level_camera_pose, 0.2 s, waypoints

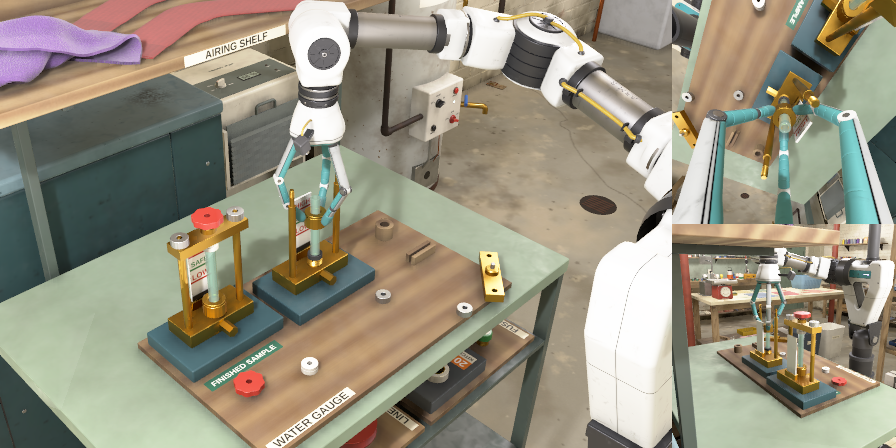R -18 726 1102, -1 100 1, -70 -2 71, 30, tips 0 -21 199, 19 11 199, -18 10 199. Base. Camera 889, 1 56 83, 100 -2 0
R496681525499600501430498571030t500500500i500500500m500500500 B500500500

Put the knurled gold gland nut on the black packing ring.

R495691525499600501430498571015t500515496i480488492m518488493
